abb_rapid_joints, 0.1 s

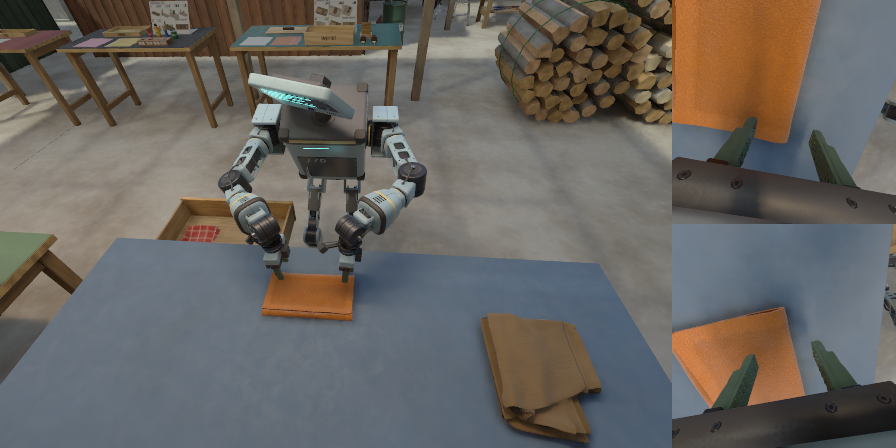R joints 113 15 -72 60 79 -96 -46, 643 -102 857, -1 9 -100, -100 -1 1, 65. L joints 124 19 -94 65 96 -84 -46, 641 121 858, 1 -8 -100, -100 1 -1, 63. Torso joints 333. Base. Camera 1259 178 1736, -69 -9 -72, -9 99 -4
T_ROB_R: MoveAbsJ [113.3,14.7,-72.0,60.5,79.0,-95.9,-46.5], vmax, fine, tool0;
T_ROB_R: g_MoveTo 65.2;
T_ROB_L: MoveAbsJ [124.1,19.4,-93.8,64.6,95.9,-84.3,-45.8], vmax, fine, tool0;
T_ROB_L: g_MoveTo 63.5;
Set_torso [332.6];
Set_base [0.0,0.0,0.0];

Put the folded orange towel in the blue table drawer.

T_ROB_R: MoveAbsJ [113.2,12.0,-72.5,55.5,78.4,-94.9,-48.7], vmax, fine, tool0;
T_ROB_L: MoveAbsJ [122.7,16.4,-93.7,58.4,95.9,-84.6,-49.1], vmax, fine, tool0;
T_ROB_L: g_MoveTo 66.5;
Set_base [0.0,-0.2,0.0];
